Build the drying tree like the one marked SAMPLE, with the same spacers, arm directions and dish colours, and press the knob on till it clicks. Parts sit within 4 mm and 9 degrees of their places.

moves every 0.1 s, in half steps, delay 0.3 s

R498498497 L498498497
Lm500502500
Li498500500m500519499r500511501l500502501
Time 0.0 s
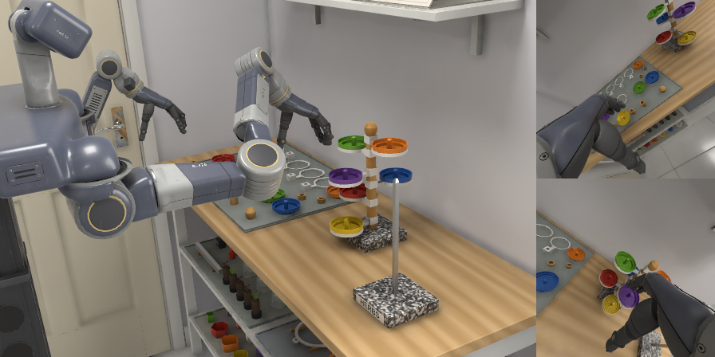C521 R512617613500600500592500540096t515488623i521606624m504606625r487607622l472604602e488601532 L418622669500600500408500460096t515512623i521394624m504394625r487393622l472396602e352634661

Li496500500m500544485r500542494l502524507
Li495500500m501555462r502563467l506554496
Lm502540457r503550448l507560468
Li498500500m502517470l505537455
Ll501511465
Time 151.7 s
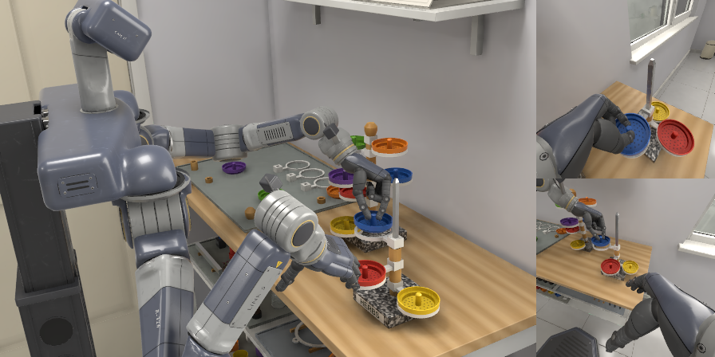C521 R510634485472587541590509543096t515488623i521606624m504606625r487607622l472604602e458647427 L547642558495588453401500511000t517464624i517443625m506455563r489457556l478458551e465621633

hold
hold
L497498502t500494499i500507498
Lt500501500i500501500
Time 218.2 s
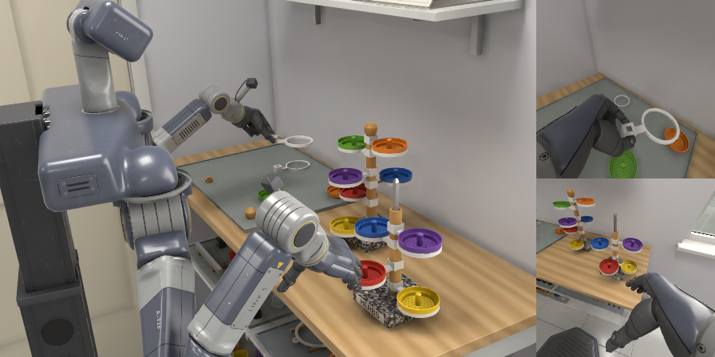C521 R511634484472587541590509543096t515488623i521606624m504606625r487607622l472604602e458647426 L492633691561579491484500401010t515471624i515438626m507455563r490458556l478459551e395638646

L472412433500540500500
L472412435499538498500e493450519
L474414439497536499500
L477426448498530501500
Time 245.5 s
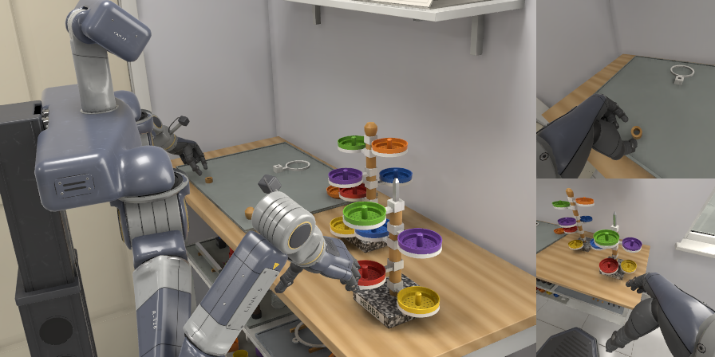C521 R510634484473587541591509542096t515488623i521606624m504606625r487607622l472604602e457647426 L435675732546588488474500403021t515479625i515428626m506456574r490460566l479461559e389646639

L501516497500500500500t500495500i500507500
Lt500495500i501507500
Lt499498499i500504499
Lt500494498i501508497m500500498r500499499l500500499
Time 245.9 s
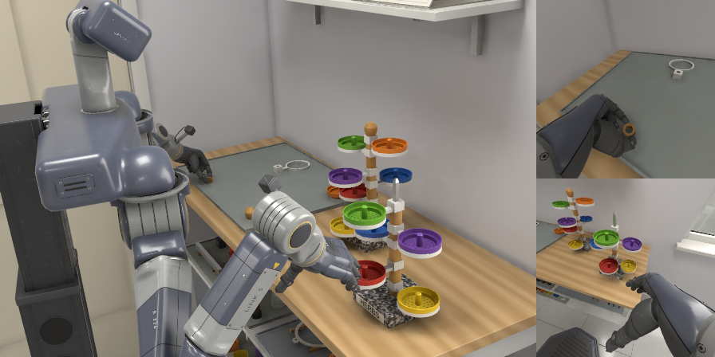C521 R510634484473587541591509542096t515488623i521606624m504606625r487607622l472604602e457647426 L438682731546588488474500403013t515473625i515435626m506457574r490460566l479461559e391648638

Lm500500497r500500497l500500497
L499498498t500493498i501507498m500500497
L499474498t500493499m500500497r500500497
L504446495t500494499i501506499m500500497r500500497l500499498
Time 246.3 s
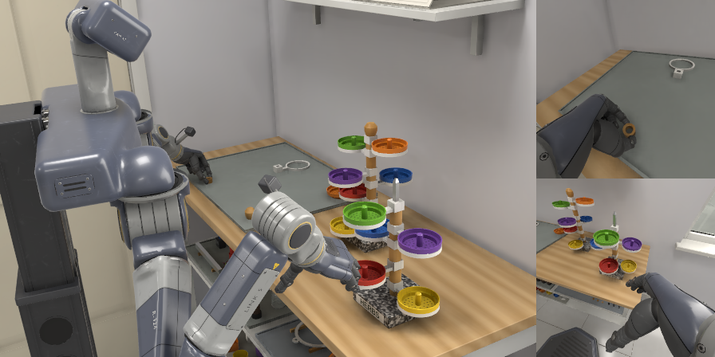C521 R510634484473587541591509542096t515488623i521606624m504606625r487607622l472604602e457647426 L438682731546588488474500403011t515473624i515437625m506456573r490460564l479460558e391648638

L522428482m500500497r500499498
L546426464e491494501
L566434452500502500500
L576444448
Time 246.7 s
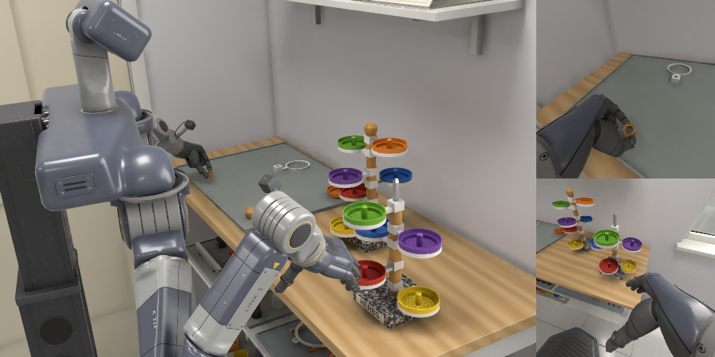C521 R510634484473587541591509542096t515488623i521606624m504606625r487607622l472604602e457647426 L440673730545588488474500403011t515473625i516437626m506456569r490460561l478460555e390647638

L581450445
L580450443500502500500
L580450443
L577448443t501493498m500500499r500499499e518490517
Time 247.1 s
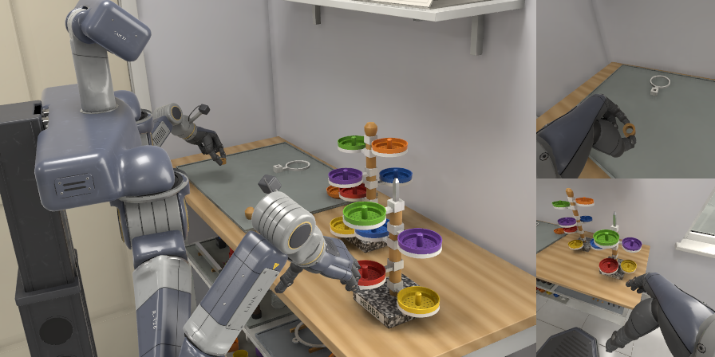C521 R510634484473587541591509542096t515488623i521606624m504606625r487607622l472604602e457647426 L456660719545588488474500404011t515473625i516437626m506456568r490459561l478459555e391648638

L574446440i501507498l501500499
L572446438499502498500m500500499
L571446437m500500499r500500499l500500499
L569446436500502500500
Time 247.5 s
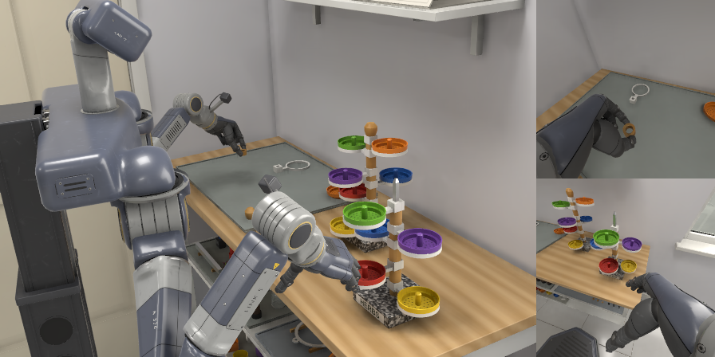C521 R510634484473587541591509542096t515488623i521606624m504606625r487607622l472604602e457647426 L473649707545588488473500404011t515472624i516437626m506456568r490459560l479459555e395646641

L566444436e534468528
L565442431e537464529
L562444429500502500500e545466526
L560448425500506500500e550466523
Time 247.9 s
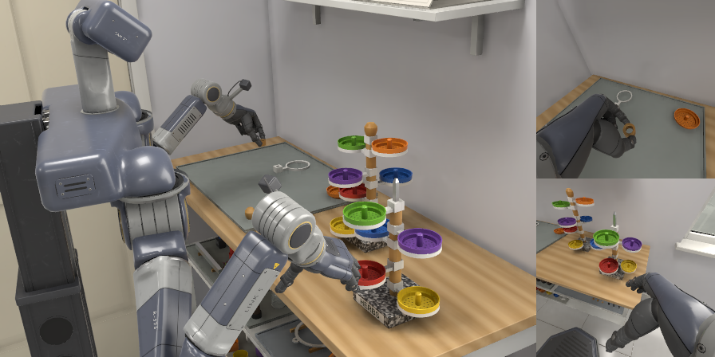C521 R510634484473587541591509542096t515488623i521606624m504606625r487607622l472604602e457647426 L489637693545588487472500404011t516473624i516437626m506456567r490459559l478459554e403642646

L557452422499510498500e549468519
L554456417499512498500e550468516
L551462412500518500500e550472512
L547468409500522500500i500506498e549476507
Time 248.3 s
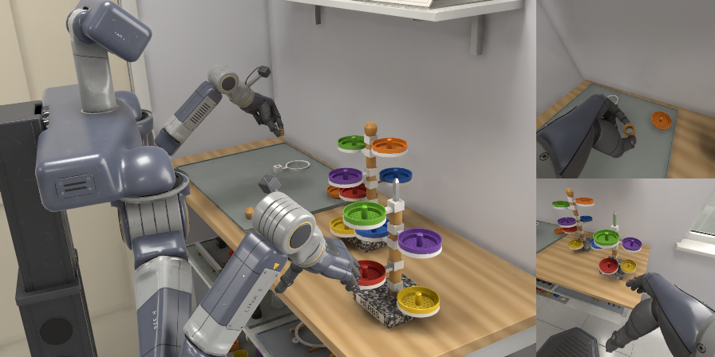C521 R510634484473587541591509542096t515488623i521606624m504606625r487607622l472604602e457647426 L502626677544588485468500405011t516473624i516437626m506456567r490459559l478459554e413634652

L544474404499526498500t501494499e546482502
L540480402500530500500e547486499
L538484401498532501500t501493499e547488497
L538486401500534500500t500493499i501506499e546488495
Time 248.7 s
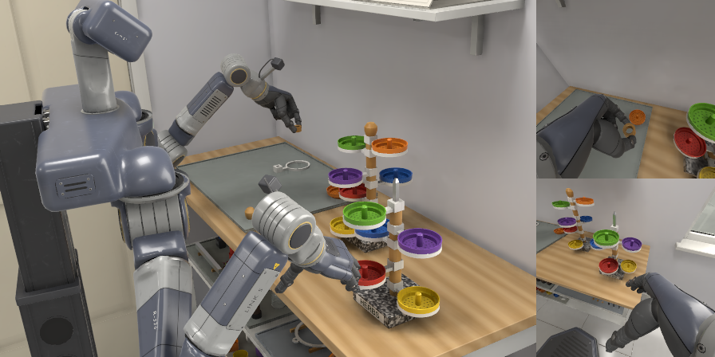C521 R510634484473587541591509542096t515488623i521606624m504606625r487607622l472604602e457647426 L513619657542588479454500411011t516473624i515437626m506456567r490459559l478459554e423629653

L537488400499534498500t500494499i501505499r500500501e547488492
L537488400499534498500m500500501l501500501e550486490
L537486400500536500500
L537488400500536500500
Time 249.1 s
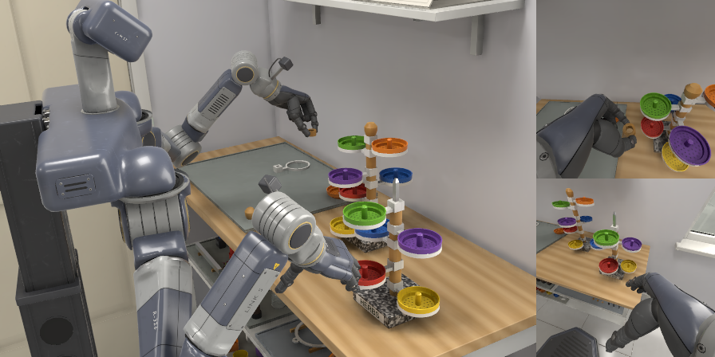C521 R510634484473587541591509542096t515488623i521606624m504606625r487607622l472604602e457647426 L522616635535588469434500425011t516472625i515437626m506456567r490459559l478459554e434626652

L537488400499534498500
L537488400499534498500e556482477
L537488400500534500500e557478474
L535488401500534500500e560480468
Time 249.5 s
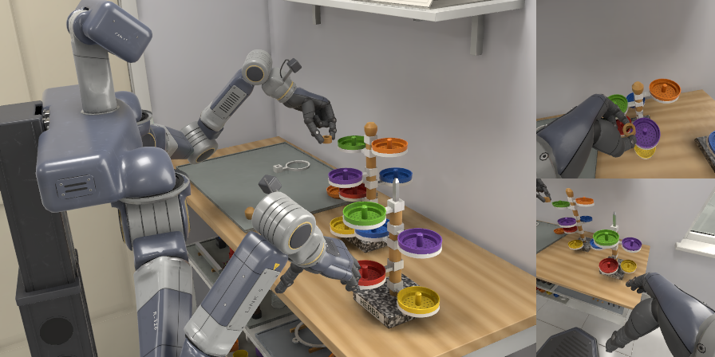C521 R510634483473587541591509542096t515488623i521606624m504606625r487607622l472604602e457647426 L530614612526588461416500445011t516472625i516437626m506456568r490459560l479459555e446623648

L537488400500534500500e559482463
L537488400499534498500e559480459
L537486400499534498500e559480454
L535486398499534498500e559478447
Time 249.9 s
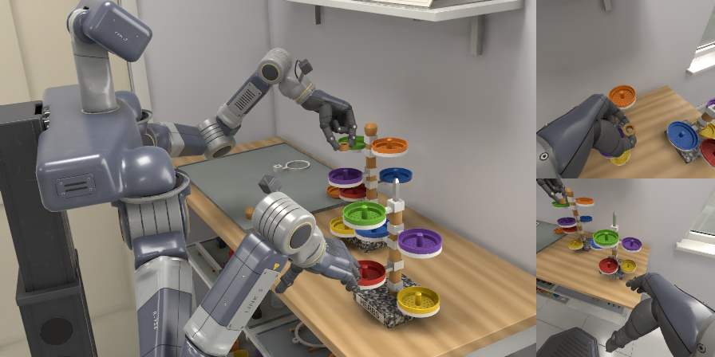C521 R510634483473587541591509542096t515488623i521606624m504606625r487607622l472604602e457647426 L538612590514589456405500469011t516472625i516437626m506456568r490459560l479459555e459618642

L535486398499534498500e557478441
L537488400500534500500e552474440
L537488400500534500500t500494499i501507499
L534488403499532498500t500493498i501507498
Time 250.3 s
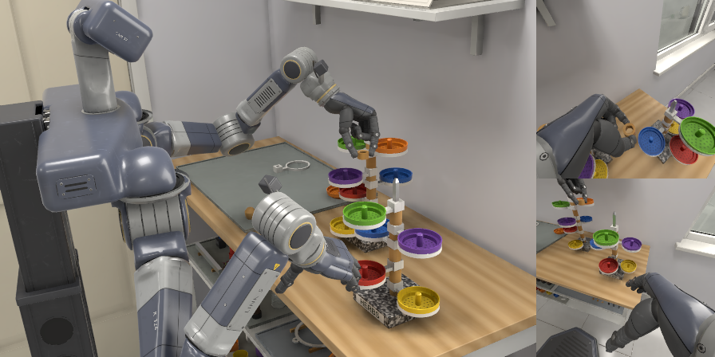C521 R510634483473587541591509542096t515488623i521606624m504606625r487607622l472604602e457647426 L546609567502588453400500494011t516472625i516437626m506456568r490459560l479459555e472613630

L528490419499528498500i501508498m500500499l500500499
L521492440499520498500r499500499
L513492461497512499500t500494499i500506498
L506496480499508498500
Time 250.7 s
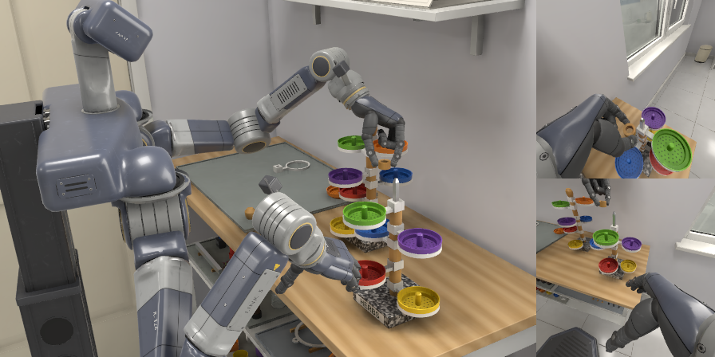C521 R510634483473587541591509542096t515488623i521606624m504606625r487607622l472604602e457647426 L554607547491589455402499519011t516472624i516437626m506456567r490459560l479459554e482607615

L499498491m500500501l500500501
L498498497i501505499r500500501
hold
hold
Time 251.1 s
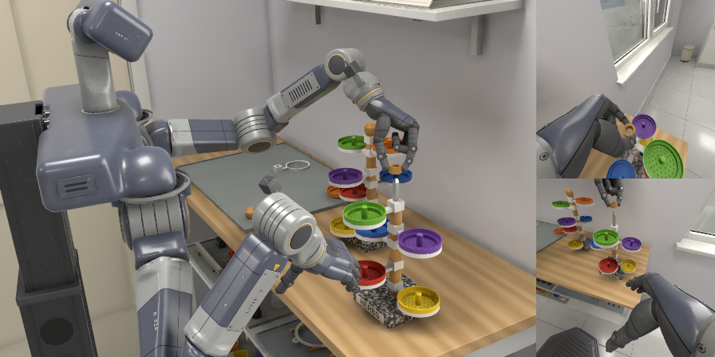C521 R510634483473587541591509542096t515488623i521606624m504606625r487607622l472604602e457647426 L556606540488588455403500526011t515473625i515437626m507456567r490459559l478459554e485605609

hold
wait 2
L497498507
hold
L496500505
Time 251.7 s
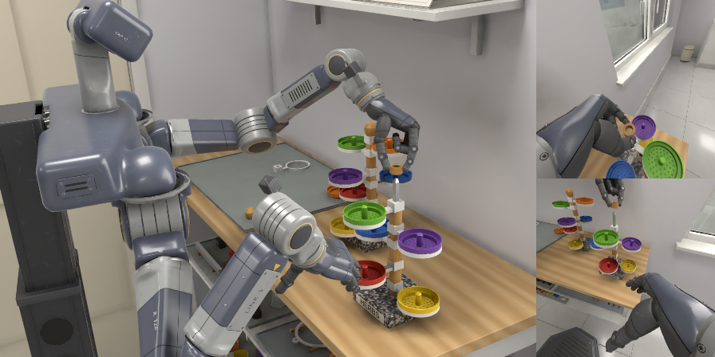C521 R510634483473587541591509542096t515488623i521606624m504606625r487607622l472604602e457647426 L556606540488588455403500526011t515472624i515437626m507456568r490459560l478459555e485605609

hold
hold
L497500502
L498512501t501494499i501507498
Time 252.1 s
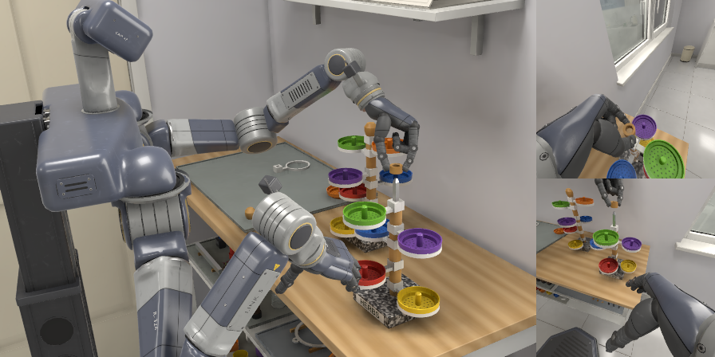C521 R510634483473587541591509542096t515488623i521606624m504606625r487607622l472604602e457647426 L556606541488588455403500526011t515472624i515437626m507456568r490459560l478459555e484606610

L498526501t501493499i501508498
L498534501m500500499r500500499l501500499e495520508
L499534503e495518508
L498538501r500499499e497524502
